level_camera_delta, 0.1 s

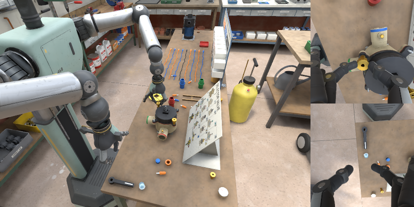R -188 566 373, 1 100 0, 22 0 98, 36, tips 0 -28 145, 23 99 133, 0 26 147, -23 101 131. L -16 699 819, -1 100 -1, 89 0 -46, 19, tips 0 20 144, 23 -89 140, 0 -16 145, -23 -85 141. Base. Camera 857, -3 65 76, 100 5 0

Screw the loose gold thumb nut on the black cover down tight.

R500500500500500500499t500500500i500504496m500501500r500502498 L500499499499560499485t500481492i500503501m500527487r500507503 B500500500
